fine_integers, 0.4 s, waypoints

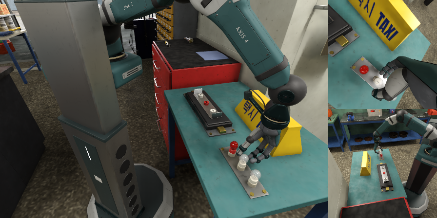R 33 -557 64, -40 45 -80, 54 -59 -60, 45, tips 15 17 124, 21 77 125, 4 77 125. Base. Camera -419 -533 499, 71 43 -56, 51 -86 -3
3265,-55720,6429,-23503,-9069,3015,4532,1469,1667,12428,2075,7728,12529,386,7671,12520,0,0,0

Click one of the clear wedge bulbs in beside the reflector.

3219,-55611,5781,-23493,-9066,3009,4522,1485,1696,12431,2068,7647,12486,392,7619,12514,25,-1,1
